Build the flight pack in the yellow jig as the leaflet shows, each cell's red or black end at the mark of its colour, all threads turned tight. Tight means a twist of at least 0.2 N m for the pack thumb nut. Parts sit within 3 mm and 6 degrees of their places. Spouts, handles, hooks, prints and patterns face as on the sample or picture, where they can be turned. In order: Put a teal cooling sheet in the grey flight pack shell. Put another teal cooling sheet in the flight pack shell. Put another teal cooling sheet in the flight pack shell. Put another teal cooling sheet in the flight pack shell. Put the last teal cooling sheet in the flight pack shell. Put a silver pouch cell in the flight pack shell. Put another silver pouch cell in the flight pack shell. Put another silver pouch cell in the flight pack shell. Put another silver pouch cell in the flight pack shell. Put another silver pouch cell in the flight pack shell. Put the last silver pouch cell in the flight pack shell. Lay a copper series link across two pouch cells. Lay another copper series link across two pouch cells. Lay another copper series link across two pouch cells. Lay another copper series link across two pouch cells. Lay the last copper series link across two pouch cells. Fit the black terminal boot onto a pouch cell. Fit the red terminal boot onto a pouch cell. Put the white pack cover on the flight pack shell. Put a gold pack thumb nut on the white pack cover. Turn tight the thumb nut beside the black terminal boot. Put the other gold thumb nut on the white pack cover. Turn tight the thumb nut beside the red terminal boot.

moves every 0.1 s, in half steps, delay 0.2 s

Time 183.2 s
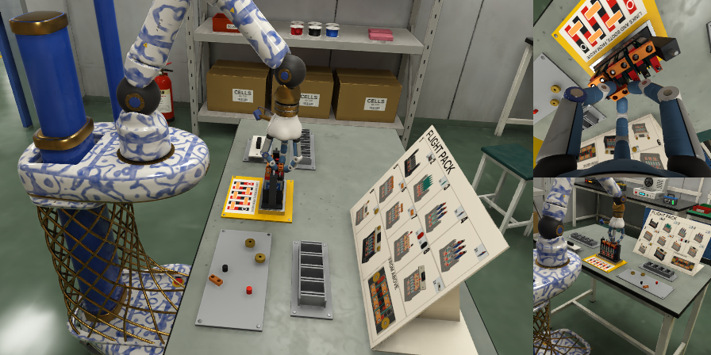C532 R514637480498600500593502536020t500482646i516508644m485509646e455526503

R499500502498512499500i509506504
R500494500498524499500i509506504
R500490500498530499500i509506504
R500490500498530499500i508506503
R497490501498530499500i504503502
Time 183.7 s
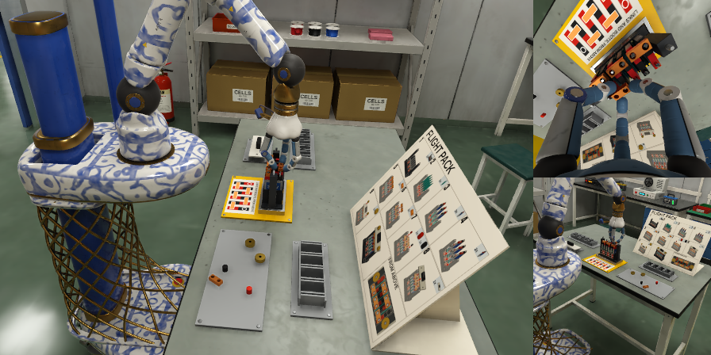C532 R514636480498600500597502526022t500482646i520510646m485509646e454526504

R498488499498530499500i496497499e494498513
R499486497500530500500i492495498
R500486500501528498500t500502500i493496498m502499500
R498492499499518497500t500504501i493496499m503498501
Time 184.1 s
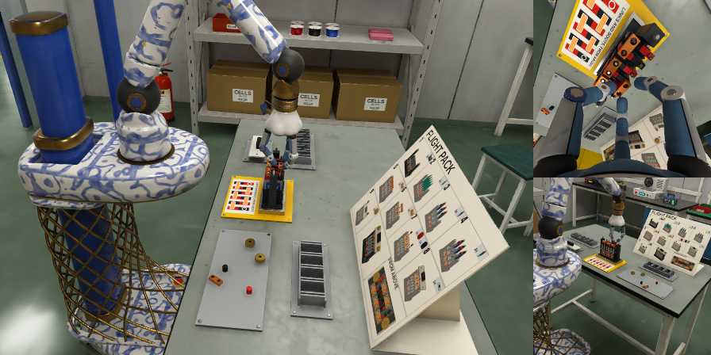C532 R513634480499600499600501504026t500482646i524513648m485509646e453525505

R498496499t500504500i494497499m503498500
Rt500505500m504498500
Rt500506500i495498500m505497500
R500502500i496498500
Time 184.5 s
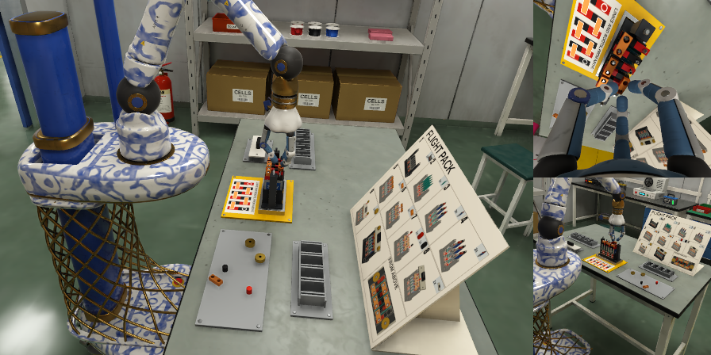C532 R513633480500600499600500494015t500485647i516509647m487507647e451525506

R500504500t500505500i496498500m504497500
R500508500t500505500i495497500m505497500
R500510500t500505500m505497500
R500518500i496497500
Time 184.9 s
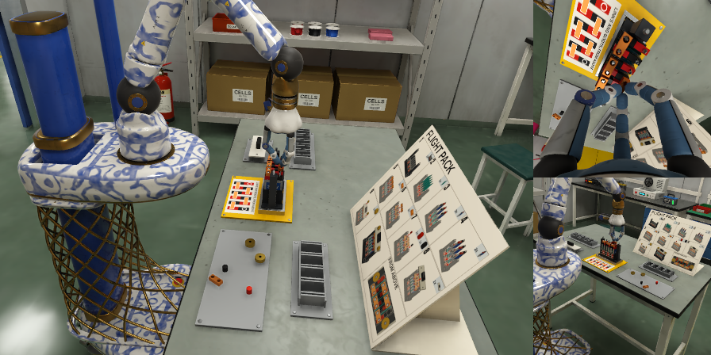C532 R513633480500600499600500494004t500491647i511506647m492505647e452525506

R500524500i495497500
R500520500i498499499m503498498
R500520500t500514492i485492490m516490489
R500520500501500503500t500524484i474485478m528483477
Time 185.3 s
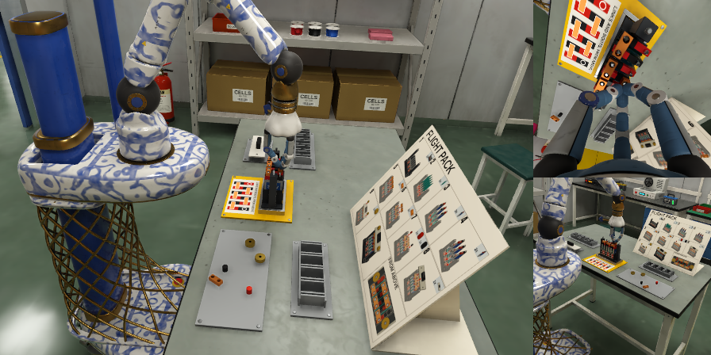C532 R513635480501600499600499494000t500493648i507504647m494504647e453525506

Rt500531477i467481468m535479466
Rm534479468
R500512500i468482470m533480468
R500502500
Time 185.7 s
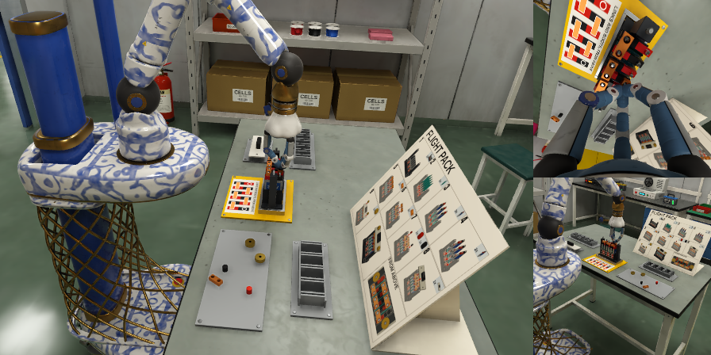C532 R513636480500600499600500493000t500495647i506503645m496503645e454526506

R500492500t500529479i468483471m532480469
R502486501t500520485i476487480m524485479
R500482500t500502495i494497494m505496494
R500484500t500489499i507505500m491504500
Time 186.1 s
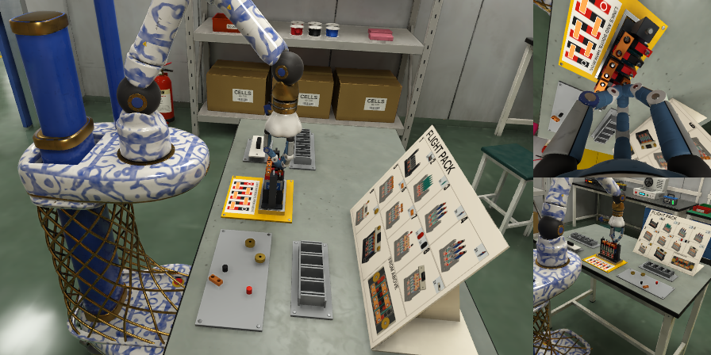C532 R513635480500600499600500494000t500495647i506503645m496504646e453526506

R500488500t500489500i509506501m489505501
hold
R500498500i505503502
hold
